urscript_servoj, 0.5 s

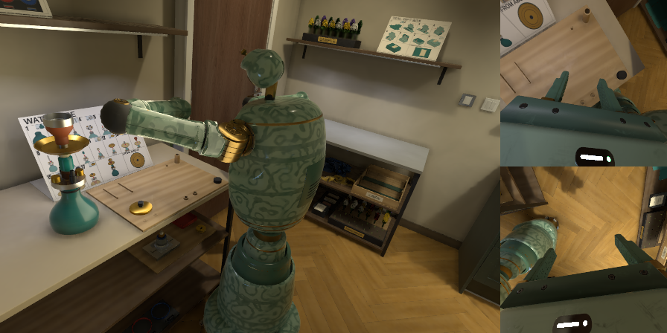R joints 92 14 87 122 52 122 2, 192 -568 175, 0 0 -100, 0 -100 0, 110. L joints 118 49 -104 135 97 -69 62, 429 104 227, 33 -36 -87, -74 -68 0, 54. Torso joints 275. Base. Camera -384 918 716, 44 -78 -44, -83 -54 13
servoj([1.6045, 0.2529, 1.5195, 2.1233, 0.9117, 2.1253, 0.0426]) # right
rq_move(0) # right
servoj([2.0593, 0.8598, -1.8159, 2.3560, 1.6940, -1.2080, 1.0851]) # left
rq_move(129) # left
set_torso([0.275])
set_base([0.000, 0.000, 0.0000])

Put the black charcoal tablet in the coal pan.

servoj([1.6037, 0.2529, 1.5206, 2.1228, 0.9123, 2.1254, 0.0430]) # right
servoj([1.8260, 0.5713, -1.8563, 2.3158, 1.4102, -1.0949, 1.0208]) # left
rq_move(130) # left
set_base([0.000, 0.000, -0.0001])
